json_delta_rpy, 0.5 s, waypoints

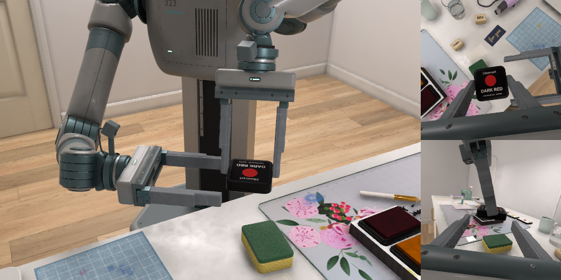R 598 226 123, -18 98 0, 98 18 0, 100. L 587 279 153, 33 6 -94, 17 -98 0, 76. Camera 1213 421 565, -83 -28 -49, -32 95 0

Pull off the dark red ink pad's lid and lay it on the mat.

{"right": {"position": {"x": -10.2, "y": 61.5, "z": -0.3}, "rotation": {"roll": -0.2, "pitch": -0.4, "yaw": -0.6}}, "left": {"position": {"x": 0.0, "y": 0.7, "z": 0.6}, "grip": 0.52}}
